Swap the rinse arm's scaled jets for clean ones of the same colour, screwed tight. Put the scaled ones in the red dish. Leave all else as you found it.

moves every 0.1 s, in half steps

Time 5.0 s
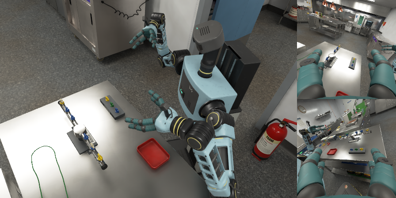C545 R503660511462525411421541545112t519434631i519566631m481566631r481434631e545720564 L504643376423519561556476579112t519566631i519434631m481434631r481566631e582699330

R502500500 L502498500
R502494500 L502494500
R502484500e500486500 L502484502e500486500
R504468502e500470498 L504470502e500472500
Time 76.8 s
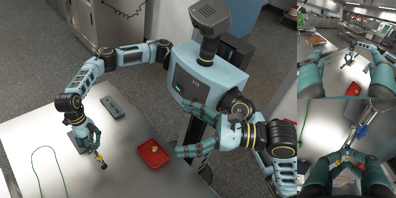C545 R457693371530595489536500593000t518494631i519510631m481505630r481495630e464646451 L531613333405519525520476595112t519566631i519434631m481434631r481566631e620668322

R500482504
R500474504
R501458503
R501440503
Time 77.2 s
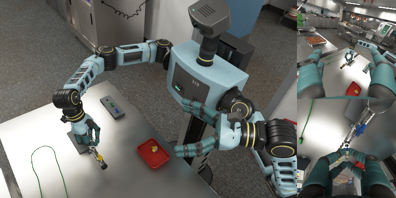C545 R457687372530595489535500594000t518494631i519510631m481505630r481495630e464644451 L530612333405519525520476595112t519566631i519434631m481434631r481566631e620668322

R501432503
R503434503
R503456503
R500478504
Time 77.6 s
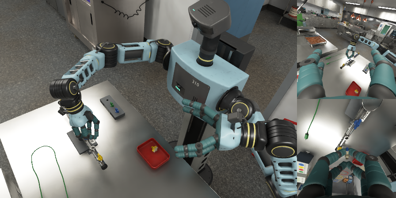C545 R458677372529595489535500594000t518494631i519510631m481505630r481495630e465639449 L531612333405519525520476595112t519566631i519434631m481434631r481566631e620668322

hold
hold
hold
R501500503 B499501500
B496509500
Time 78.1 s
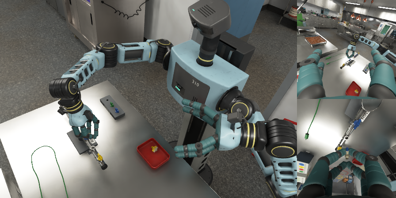C545 R457677372530595489535500594000t518494631i519510631m481505630r481495630e466639449 L531612333405519525520476595112t519566631i519434631m481434631r481566631e621668322

B490520500
B486528500
B487526500
B493515500
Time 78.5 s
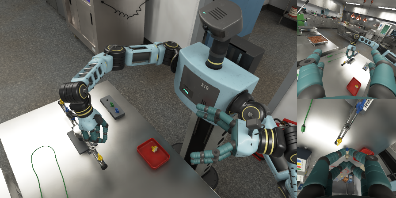C545 R469676366529595489535500594000t518494631i519510631m481505630r481495630e476639445 L542612328405519525520476595112t519566631i519434631m481434631r481566631e631668317

R493502506500500500500
hold
hold
hold
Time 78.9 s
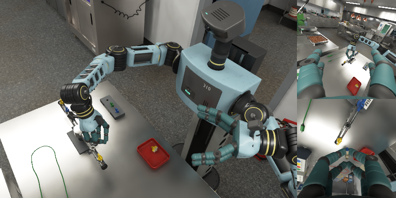C545 R467677367530595489535500594000t518494631i519510631m481505630r481495630e476639444 L540613329405520525520476595112t519566631i519434631m481434631r481566631e631668317

hold
hold
hold
hold
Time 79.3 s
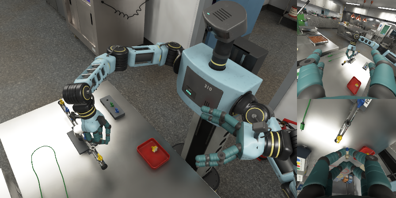C545 R469677366529595489535500594000t518494631i519510631m481505630r481495630e477639444 L542613327405519525520476595112t519566631i519434631m481434631r481566631e631668317

hold
hold
hold
R531502507495506513500
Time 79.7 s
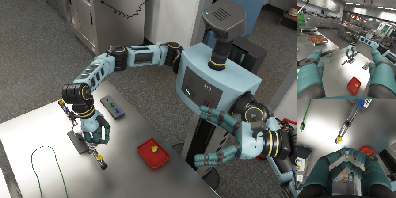C545 R469677366529595489535500594000t518494631i519510631m481505630r481495630e477639444 L542612328405519525520476595112t519566631i519434631m481434631r481566631e631668317

R562508512490510528500
R599512522483516541500t500511495i500478489
R623514524478520543500
R640512526479520533500
